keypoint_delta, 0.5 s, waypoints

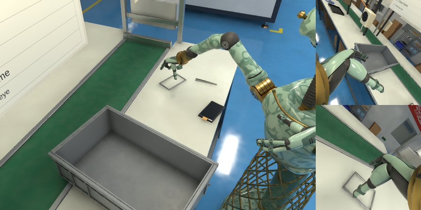R 55 814 1116, -14 99 3, -72 -12 68, 60, tips 13 -11 103, 13 88 104, 5 37 62. L 311 551 493, -56 36 75, 68 -33 66, 81, tips 13 10 103, 18 -89 104, 3 -89 105. Camera 908, 0 68 73, 100 0 0

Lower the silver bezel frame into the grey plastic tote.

R533502525519491473521511488t500500500i500501500m500500500 L500500500499500500499500500
